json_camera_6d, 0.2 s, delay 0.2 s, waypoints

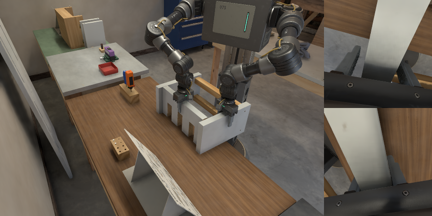R 120 7 1343, 1 81 59, -85 32 -42, 35. L 336 69 1245, 3 81 58, -55 -47 69, 66. Base. Camera 937, -1 -81 -59
{"right": {"position": [0.120, 0.007, 1.343], "rotation": [0.527, 0.497, -0.689, -0.850, 0.316, -0.422], "gripper": 0.035}, "left": {"position": [0.336, 0.069, 1.245], "rotation": [-0.835, 0.341, -0.431, -0.549, -0.470, 0.691], "gripper": 0.066}, "base": [0.000, 0.000, 0.000]}

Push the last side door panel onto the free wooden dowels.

{"right": {"position": [0.120, 0.006, 1.344], "rotation": [0.525, 0.493, -0.694, -0.851, 0.312, -0.422], "gripper": 0.000}, "left": {"position": [0.332, 0.021, 1.204], "rotation": [-0.839, 0.338, -0.427, -0.544, -0.480, 0.688], "gripper": 0.066}, "base": [0.000, 0.000, 0.000]}
